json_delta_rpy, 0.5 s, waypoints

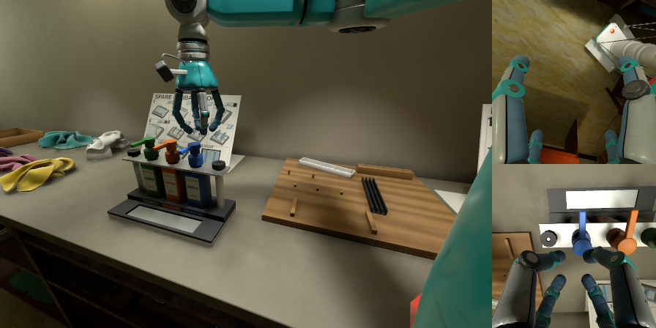R 505 -297 1023, 0 0 -100, 93 -36 0, 32, tips 0 -23 123, 24 0 123, 0 23 124, -24 0 123. L 347 301 1217, 0 0 -100, 0 -100 0, 126, tips 0 73 123, 73 0 123, 0 -73 123, -73 0 123. Base. Head -46 23. Camera 142 -66 1115, 64 -66 -39, -72 -70 0

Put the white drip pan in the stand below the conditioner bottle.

{"right": {"position": {"x": -37.2, "y": -123.5, "z": -23.9}, "rotation": {"roll": 0.2, "pitch": -0.2, "yaw": -6.4}, "grip": 0.13, "thumb": {"thumb_x": 0.0, "thumb_y": 5.7, "thumb_z": 0.0}, "index": {"index_x": -6.6, "index_y": 0.0, "index_z": -1.1}, "middle": {"middle_x": 0.0, "middle_y": -8.0, "middle_z": -1.1}, "ring": {"ring_x": 7.1, "ring_y": 0.0, "ring_z": -1.1}}, "left": {"position": {"x": -0.3, "y": -0.4, "z": 0.2}}, "base": {"forward": 0.0, "left": -0.1, "turn_left": 0.0}, "head": {"pan": 0.2, "tilt": 0.0}}
